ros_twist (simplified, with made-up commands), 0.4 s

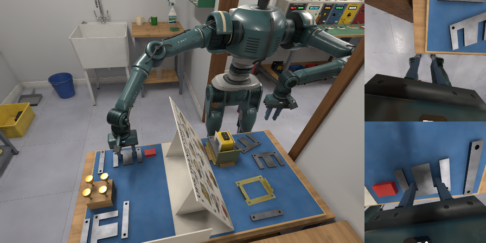R 367 -681 25, 1 1 -100, 6 -100 -1, 50. L 329 18 104, 0 0 -100, -21 -98 0, 30. Base. Camera 928 -586 693, -72 19 -66, 22 98 4

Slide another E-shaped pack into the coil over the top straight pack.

right_twist: {linear: {x: 0.001, y: 0.000, z: 0.000}, angular: {x: 0.00, y: 0.00, z: 0.00}}
right_gripper: {position: 0.028}
left_twist: {linear: {x: 0.000, y: 0.000, z: 0.000}, angular: {x: 0.00, y: 0.00, z: 0.00}}
left_gripper: {position: 0.030}
cmd_vel: {linear: {x: 0.000, y: 0.000}, angular: {z: 0.000}}
